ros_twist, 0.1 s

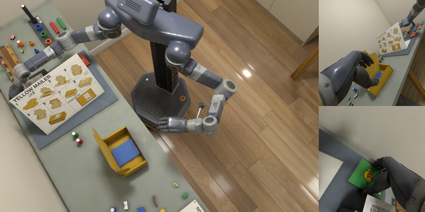R 647 -555 908, 1 -1 -100, 89 -45 1, 86, tips 15 -5 125, 21 96 126, 4 96 125, -13 96 122, -28 93 108. L 404 320 1113, 25 -52 -82, -34 74 -57, 49, tips 14 -15 124, 21 -79 125, 4 -79 125, -13 -79 122, -27 -82 110. Base. Camera 691 539 2372, -27 -22 -94, -52 85 -5

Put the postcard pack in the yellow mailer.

right_twist: {linear: {x: 0.030, y: -0.018, z: 0.114}, angular: {x: 0.00, y: 0.00, z: 0.00}}
right_gripper: {position: 0.071}
right_thumb: {thumb_x: 0.000, thumb_y: 0.000, thumb_z: 0.000}
right_index: {index_x: 0.000, index_y: 0.000, index_z: 0.000}
right_middle: {middle_x: 0.000, middle_y: 0.000, middle_z: 0.000}
right_ring: {ring_x: 0.000, ring_y: 0.000, ring_z: 0.000}
right_little: {little_x: 0.000, little_y: 0.000, little_z: 0.000}
left_twist: {linear: {x: 0.000, y: 0.000, z: 0.000}, angular: {x: 0.00, y: 0.00, z: 0.00}}
left_gripper: {position: 0.050}
left_thumb: {thumb_x: 0.000, thumb_y: 0.000, thumb_z: 0.000}
left_index: {index_x: 0.000, index_y: 0.000, index_z: 0.000}
left_middle: {middle_x: 0.000, middle_y: 0.000, middle_z: 0.000}
left_ring: {ring_x: 0.000, ring_y: 0.000, ring_z: 0.000}
left_little: {little_x: 0.000, little_y: 0.000, little_z: 0.000}
cmd_vel: {linear: {x: 0.000, y: 0.000}, angular: {z: 0.00}}
